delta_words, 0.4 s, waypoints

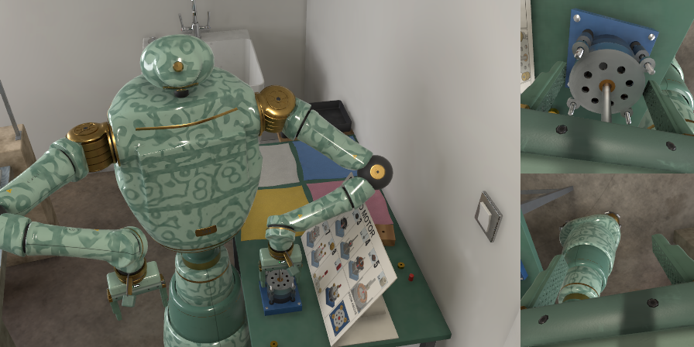R -304 1060 806, 1 100 1, -94 1 -33, 98. L 28 1251 1039, -1 100 0, -99 -1 -15, 89. Base. Camera 1335, -2 63 77, 100 2 0

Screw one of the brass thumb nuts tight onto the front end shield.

R right 0 L up 7 away 2 open 2 B500500500
